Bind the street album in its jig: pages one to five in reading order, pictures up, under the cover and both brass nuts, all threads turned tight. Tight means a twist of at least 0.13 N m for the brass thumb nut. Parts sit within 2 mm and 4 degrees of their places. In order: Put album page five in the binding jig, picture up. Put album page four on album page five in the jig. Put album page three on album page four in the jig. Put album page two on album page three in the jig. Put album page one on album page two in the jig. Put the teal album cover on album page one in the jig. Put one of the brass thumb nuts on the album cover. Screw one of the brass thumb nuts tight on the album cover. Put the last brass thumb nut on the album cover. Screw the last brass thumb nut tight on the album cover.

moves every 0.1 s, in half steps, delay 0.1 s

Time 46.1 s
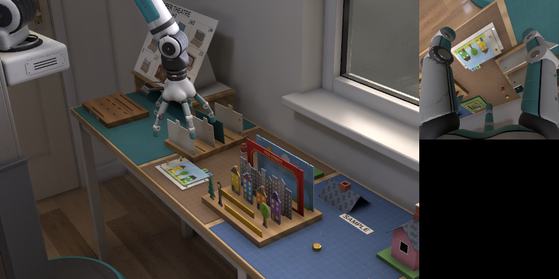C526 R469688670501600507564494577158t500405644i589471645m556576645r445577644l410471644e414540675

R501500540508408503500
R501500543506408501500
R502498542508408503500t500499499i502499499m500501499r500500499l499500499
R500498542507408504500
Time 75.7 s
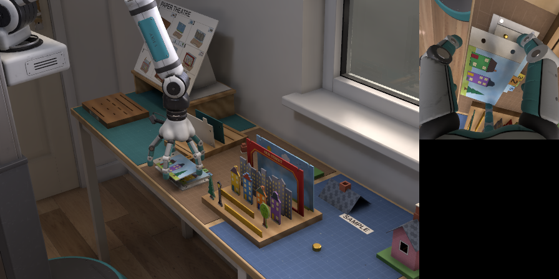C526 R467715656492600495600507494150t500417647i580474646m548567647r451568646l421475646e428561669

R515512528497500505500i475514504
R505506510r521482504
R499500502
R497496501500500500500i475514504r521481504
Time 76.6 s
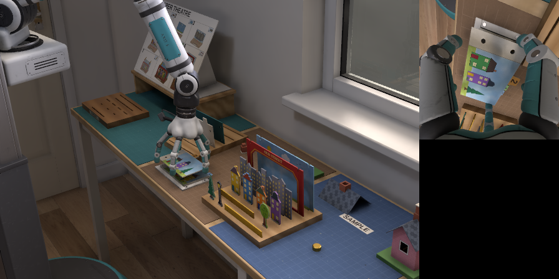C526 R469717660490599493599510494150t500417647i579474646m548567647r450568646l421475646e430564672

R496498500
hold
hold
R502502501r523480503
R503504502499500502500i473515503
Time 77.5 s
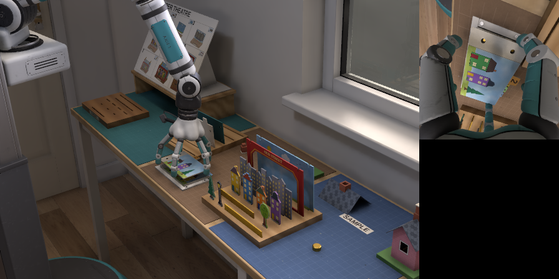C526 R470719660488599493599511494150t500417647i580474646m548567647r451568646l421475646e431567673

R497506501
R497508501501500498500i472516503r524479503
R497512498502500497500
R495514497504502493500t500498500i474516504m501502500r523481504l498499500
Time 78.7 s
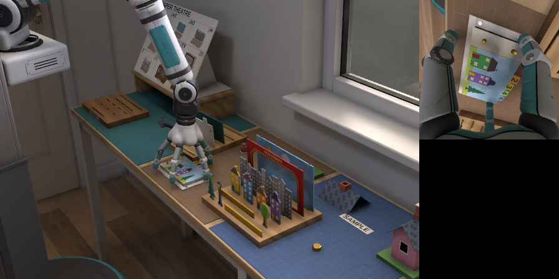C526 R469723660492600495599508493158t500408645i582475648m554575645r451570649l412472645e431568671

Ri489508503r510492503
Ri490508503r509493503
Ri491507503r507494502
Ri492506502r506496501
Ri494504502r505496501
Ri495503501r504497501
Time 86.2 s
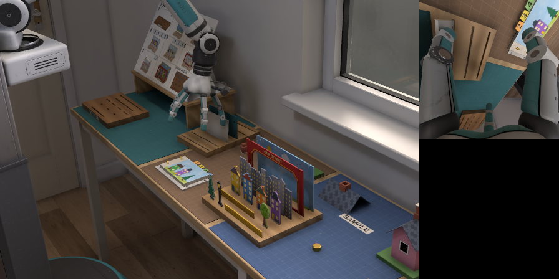C526 R477701702479597485402479500158t500406644i589471645m555576645r445576645l412471645e428560700

Rl497498498
R495488497t500501500
R490478494
R490460494t500501501l499500499
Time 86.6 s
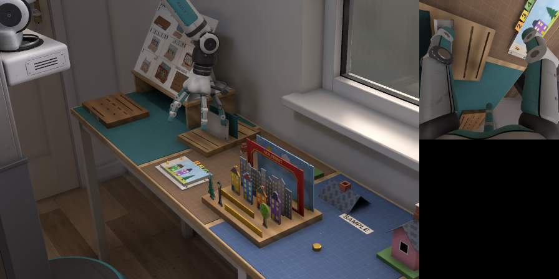C526 R476700702479597485402479500158t500406644i589471645m555576645r445576645l410469644e427558700

R495444497l501502501
R513442510l502502501
R531452526t500500499i501500499r499501499l501501500
R551474543500498500500t500499499m501501499
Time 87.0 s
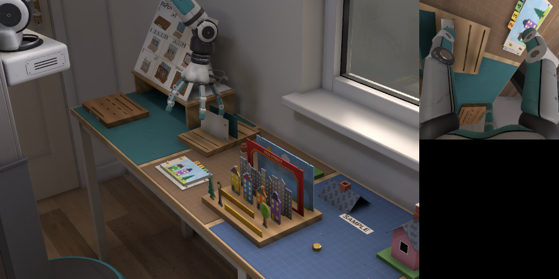C526 R477690702479597485402479500158t500406645i589471645m555576645r445576645l410470644e424553699

R567496556m500501499
R572510562t500498499i502499499m501502499r499501499l498500500
R571510563m501501499
R544506542500498500500l499500500
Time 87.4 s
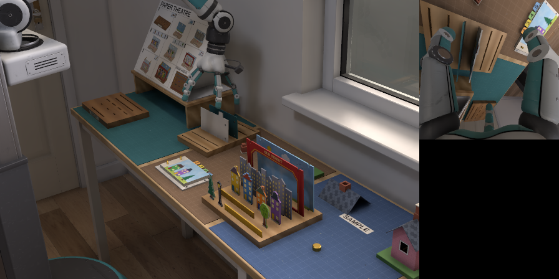C526 R493688716479597485402479499158t500405644i590471644m556577644r444577644l409471643e429566706

R515500514
hold
hold
hold
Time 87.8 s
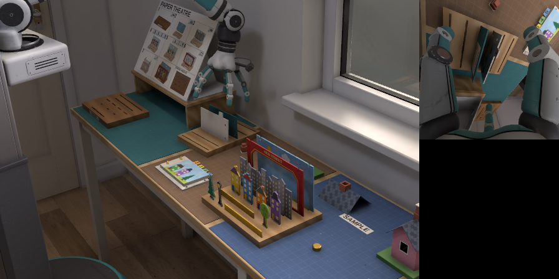C526 R497689719479597484402478498158t500404643i591470643m556577643r444577643l409471644e430568707

hold
hold
R500500500
hold
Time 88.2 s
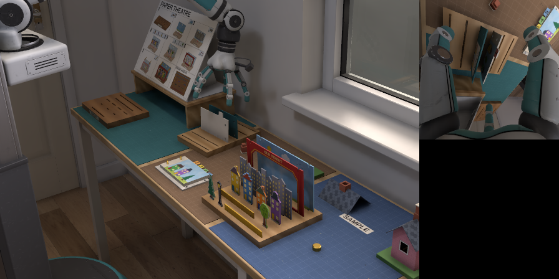C526 R497689719479597484402479498158t500404643i591470643m556577643r444577643l409471644e430568707

R498498499
hold
hold
R500522500
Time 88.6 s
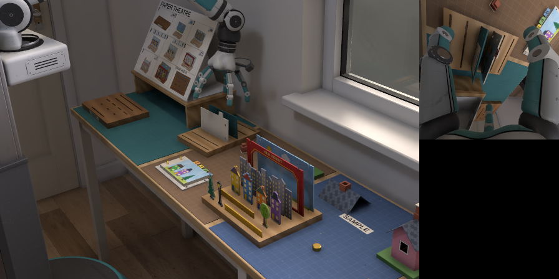C526 R497689719479597484402479498158t500404643i591470643m556577643r444577643l409471644e430569707

R502546501500502500500
R502554501
R502550501
R500548500
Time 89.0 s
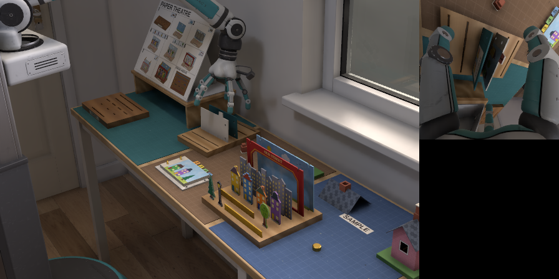C526 R498698720479596484402478499158t500404643i591470643m556577643r444577643l409471644e433577708

R498544499t500503502i499501501m499500501r500499501l503501502
R498534499t500502501m500501500r500499500l502500501
R498522499t500505502i494502503m497495503r503495503l507502503
R498510499t500501500i498500501m499498501r501499501l502500501
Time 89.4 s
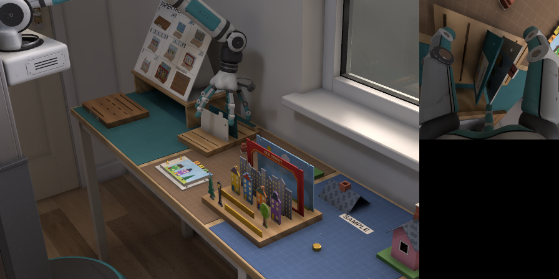C526 R498708720479596484402478499158t500406644i590471644m556578644r444576644l411471645e434584709

Ri497501501m498497501r501499501l503501501
Rt500503502i493502503m495494503r504495503l507502503
Rt500500501i499500501m499499501r501498501l500500501
Rt500504502i497501501m498497501r503497501l502501500
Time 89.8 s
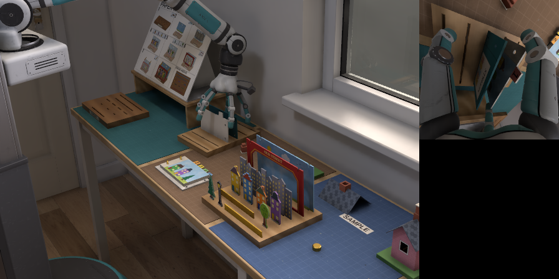C526 R498708720479597485402478499158t500408645i586472646m553573646r446574646l415472646e434584709

Rt500504501i496501500m497496500r503496500l503501499
Rt500505500r503496500
Rt500503500i501500500m498497500r499500500l504501500
Rt500504500i502500500r499501500l502501500
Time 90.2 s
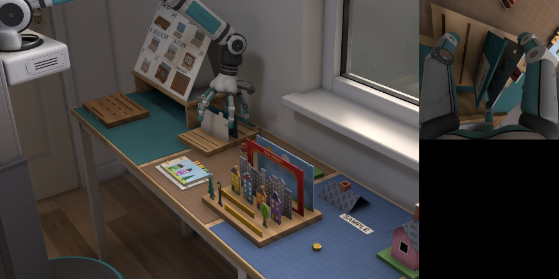C526 R498709720479597485402478499155t500413647i582473647m549568647r449570646l420474647e434584709

Rt500500501i497502501m499498501r503497502l502501501
Rt500504502i490504503m495493502r507491503l507502502
Rt500504501i489504502m494492502r508490502l508503502
Rr507491502
Rt500502500i491504502
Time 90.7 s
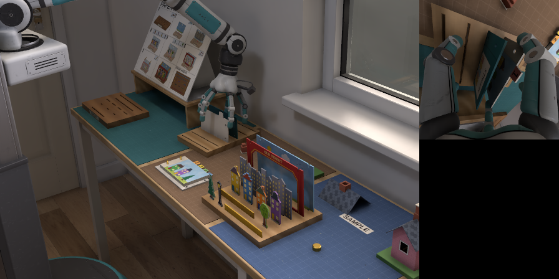C526 R498708720479597485402478499144t500419648i580473647m544560649r449568647l428477649e434584709

hold
R498496499t500498498i498502500m505507498r502499500l493497498
R498490499
R498484499i497503500r503499500
R497486501m502503499r504498501l497499499
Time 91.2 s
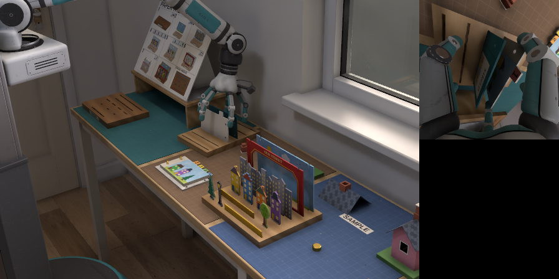C526 R498707719479597485402479499150t500418646i581473646m548565647r449569646l423475647e434582708

Ri496503501
Rr505497501
Ri495503502
R498496499r505496502
R498482499i494504502r505495502
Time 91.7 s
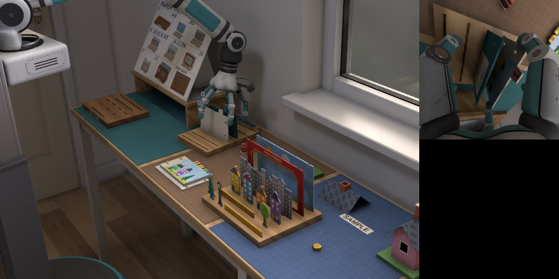C526 R498706720479597485402479499151t500417646i581473646m548567647r450569645l422474647e434582708

R498464499
R498436499i493504502r506494502
R498412499
R498402499i492504502
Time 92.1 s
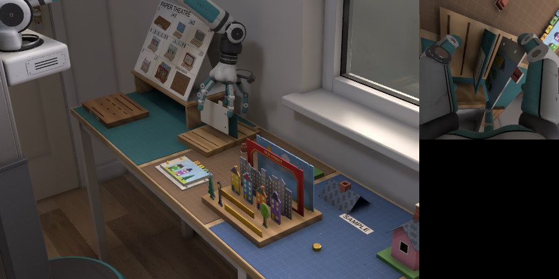C526 R498693720479597485402479499150t500418646i581474646m548567647r450569646l422474647e432572708

R498402499r506494503
R498402499r507493503
R493408493500506500500i491505503
R475430465499536502500
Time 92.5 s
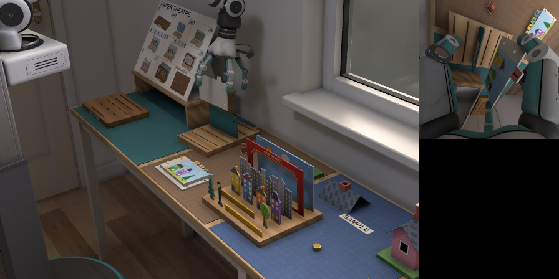C526 R498675719479597485402479499151t500417646i580473646m548567647r450569646l422474647e428562707

R456456435498568503500r508492503
R447478415500582504500i490506503
R441492409500582504500
R439498410500582504500
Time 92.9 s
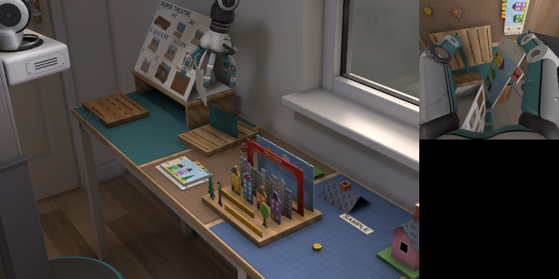C526 R487667703472596499419477554150t500418646i580473646m548567647r450568646l422474647e421548694

R438498411501582503500r509491503
R439498410501582503500i489506503
R439498410501582503500r510491503
R439498410502582504500
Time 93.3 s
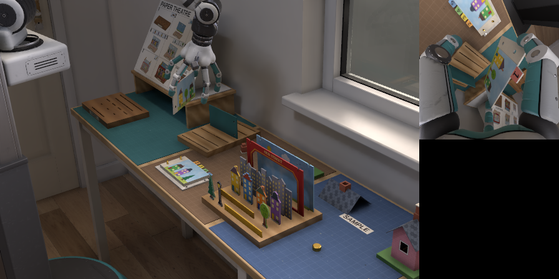C526 R475667686474596515460476588150t500417646i580473646m548567647r450568646l422474647e416541683

R436498410502582504500i488507503
R436498410501582503500i488507502r511490502
R438498411501580503500
R436498413503580502500i487507503
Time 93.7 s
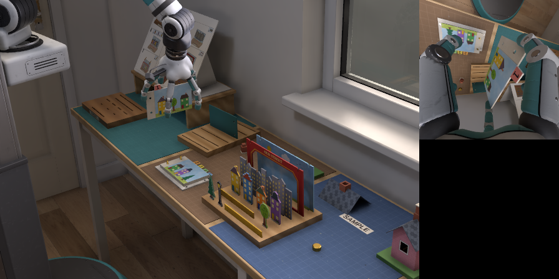C526 R462667666487595529521474594150t500417646i580473646m548567647r450568646l422474647e406533670

R435500412504582500500i487508503r512490503
R436508413502582501500
R439520417502580501500i486508503
R447544429503580499500
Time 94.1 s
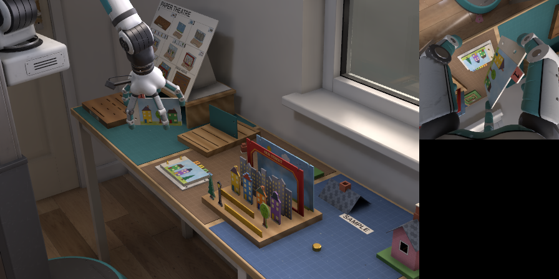C526 R449668647507594534573472562150t500417646i580473646m548567647r450568646l422474647e394528660

R456564442501580498500
R469572462500570500500i485509504r513490504
R481570481500560500500
R487572487501552498500r513489504
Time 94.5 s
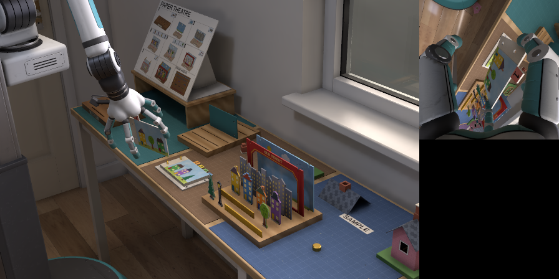C526 R441684635527593525595470507150t500417646i580474646m548567647r450568646l422474647e393533647

R485584486498534499500i485509504r514488504
R486596484498516499500
R495592492500506500500i484510504
R500584500
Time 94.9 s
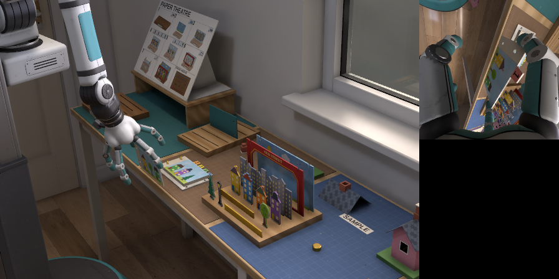C526 R439702632532593521595470491150t500417646i580473646m548567647r450568646l422474647e399543639

R506576506i483510503r514487503
R511564509
R521536515
R531512522499500497500i483510503r515487503
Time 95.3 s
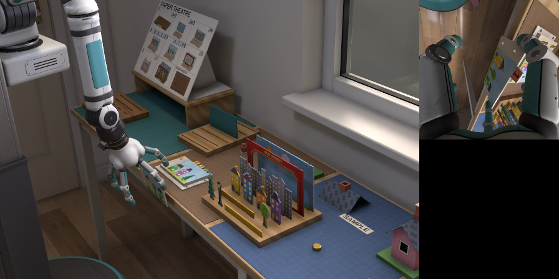C526 R441718633531593520595470490150t500417646i580474646m548567647r450568646l422474647e408560633

R536502525501500494500
R535502524505500492500r515486504
R529508521508500486500i482511504
R524516518513500480500r516486504
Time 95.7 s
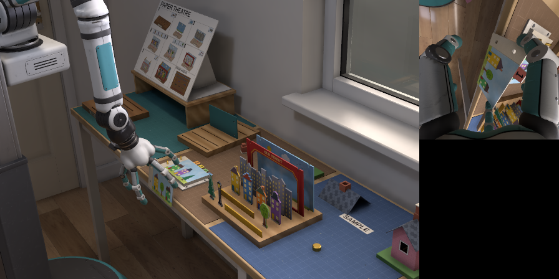C526 R449719638536591523593466490150t500417646i580474646m548567647r450568646l422474647e412562635

R521522515515500476500
R520522513517500473500r516485504
R518526513519500469500
R514526511518500471500i481512504r517485504
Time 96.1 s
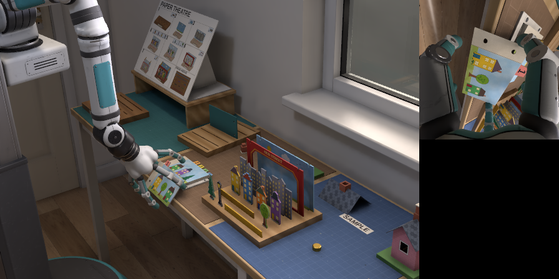C526 R454724641551579533586451485150t500417646i580474646m548567647r450568646l422474647e413571630

R509518508508500486500
R504504505495500504500
R504486505481500526500i480512504
R506474506475500541500i480512503
